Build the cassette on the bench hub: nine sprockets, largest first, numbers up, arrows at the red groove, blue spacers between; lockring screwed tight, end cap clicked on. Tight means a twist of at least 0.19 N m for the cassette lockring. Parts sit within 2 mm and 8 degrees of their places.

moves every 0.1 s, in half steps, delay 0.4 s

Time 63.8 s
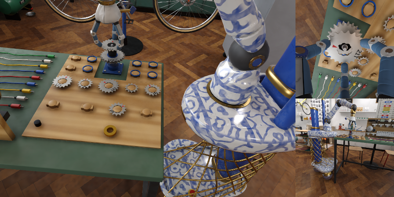C545 R473604426504600501483502402069t500459647i538522647m463521647e533513380

R498510500502500494500
R502508500
R506504500
R508502502498500504500
R508502502496500512500
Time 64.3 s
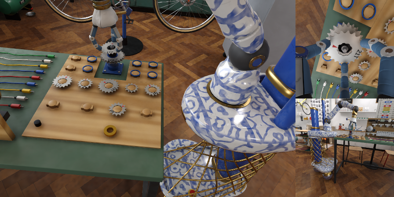C545 R472607426513599504483506402069t500459647i538522647m463521647e528517379

R506502502494500518500
R504502502494500518500
R502504502496500512500
R500508500498500506500
R500512500
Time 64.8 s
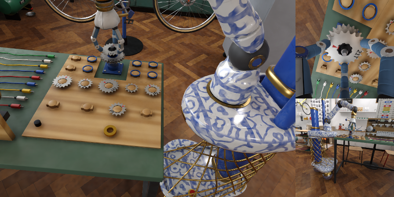C545 R474608426507600503483504402069t500459647i537523647m463521647e529516380

R500512500
R500510500
R500510500
R500510500
R500512500
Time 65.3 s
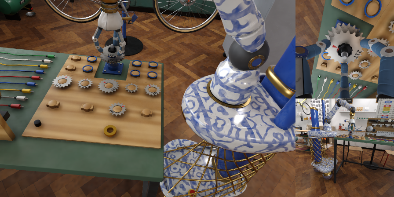C545 R474611426500600500483500401069t500459647i537523647m463521647e533513381

R500512500
R500510500
R500506500
hold
hold
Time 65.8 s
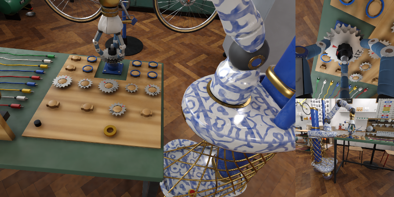C545 R474614426500600500483500401069t500459647i537523647m463521647e531514382

Rt500508499i490493498m511494498
Rt500497502i500499502m501500502
Rt500480504i513507504m487508504
Rt500464501i529516501m471518501
Rt500464498m472517499
Rt500480496i518510497m481511497
Rt500492497i510506497m489506497
Rt500497499
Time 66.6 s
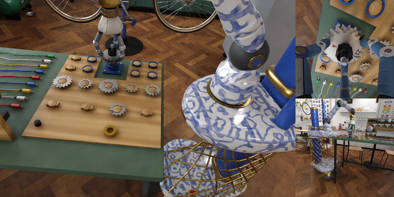C545 R474614426500600500483500401070t500458648i538522647m463520647e531514382

Rm497502499
hold
R500490500t500511500i496497500m504498500
R500470500t500513500i491494500m509495500
R496454502500512500500t500511500i490494500m510494500
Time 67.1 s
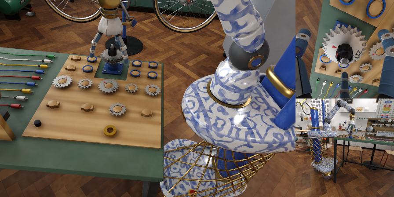C545 R474615426500600500483500401142t500418646i570540647m430540647e531514382

R490452504500536500500t500508500i490495500m509495500e502498488
R482462506498560500500t500506500i490495500m509495500e488510484
R472472510498578500500t500505500i490495500m509495500
R466480514500590498500t500505500i491494500m509495500
R462488518500600498500t500506500i491494500m509495500
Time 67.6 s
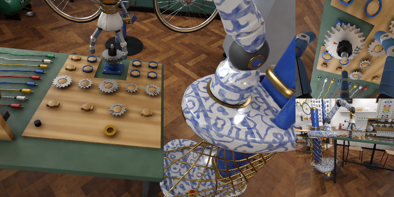C545 R474611426500600500482500402130t500429647i564536647m436537647e533513382

R458494516500606500500t500507500i490494500m509494500
R458498518500610500500t500508499i490494499m510494499e456546496
R458504518500612500500t500508500i490494495m510494498e456550498
R460512516500610500500t500508500i489494491m510494493e460550504
R464518516500608502500t500508500i489494487m511494489e464548508
